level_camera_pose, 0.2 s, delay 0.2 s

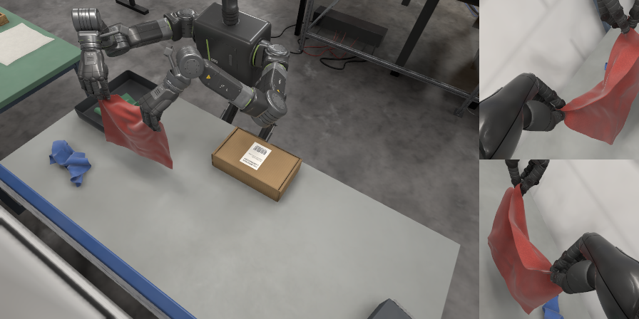R -405 711 771, 2 99 -14, 14 -14 -98, 0, tips 15 40 124, 21 50 126, 4 49 125, -13 47 122, -27 49 109. L -235 711 658, -11 99 -7, 85 13 51, 0, tips 14 -46 123, 23 -51 126, 3 -44 124, -13 -47 122, -28 -49 110. Base. Camera 1883, 2 80 59, 100 -3 0
R399678443502599486514486402000t500500500i500500500m500500500r500500500l500500500 L441678414489599493585513551000t500500500i500500500m500500500r500500500l500500500 B500500500

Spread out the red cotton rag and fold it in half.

R402679450502599488514487402000t504533483i498480490m501491495 L446678421489599493584513553000t505471485i496520491m502507496
